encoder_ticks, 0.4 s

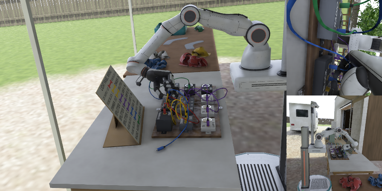R joints -1 63 69 -28 137 79, 518 146 68, -34 76 -55, -91 -41 0, 0, tips 24 53 154, 26 79 156, 9 64 89, -14 60 79, -31 60 72. Torso joints 586. Base. Camera 337 1661 687, 20 -91 -36, -98 -17 -11
2032,2769,2836,1724,3612,2943,0,24,53,154,26,79,156,9,64,89,-14,60,79,-31,60,72,586,0,0,2048

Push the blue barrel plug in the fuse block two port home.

2031,2783,2825,1725,3608,2938,0,27,70,145,29,63,146,10,64,89,-14,61,79,-31,60,72,586,0,0,2048
